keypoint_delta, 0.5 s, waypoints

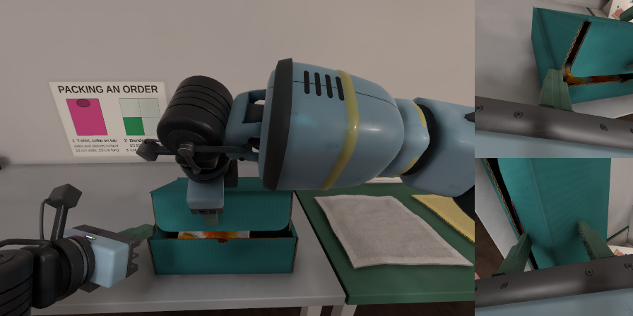R -46 235 334, -2 86 51, -3 -51 86, 71. L -171 283 302, 30 41 86, 95 -3 -32, 0. Base. Head 0 24. Camera 391, 0 41 91, 100 0 0

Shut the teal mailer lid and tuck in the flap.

R500521489500494523500487509 L500503501505503497496504500 B500500500
